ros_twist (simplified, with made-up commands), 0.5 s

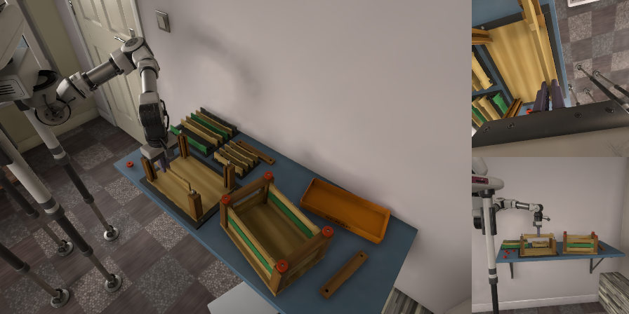R 572 -287 175, 1 0 -100, -87 -49 -1, 7. Base. Camera 581 -984 873, 24 67 -70, 94 -33 1

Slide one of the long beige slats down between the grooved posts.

twist: {linear: {x: 0.001, y: 0.001, z: -0.015}, angular: {x: 0.00, y: 0.00, z: 0.00}}
gripper: {position: 0.000}
cmd_vel: {linear: {x: 0.000, y: 0.000}, angular: {z: 0.000}}
